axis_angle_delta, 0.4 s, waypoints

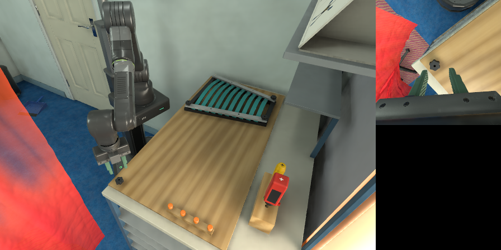R 483 -385 91, 0 0 -100, 24 97 0, 43. Base. Camera 1010 -538 745, -53 52 -67, 69 72 1

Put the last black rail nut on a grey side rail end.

position: 0.4 -1.2 -0.6; rotation: -0.07 0.00 1.00 1.7
base: 0.0 0.0 -0.1
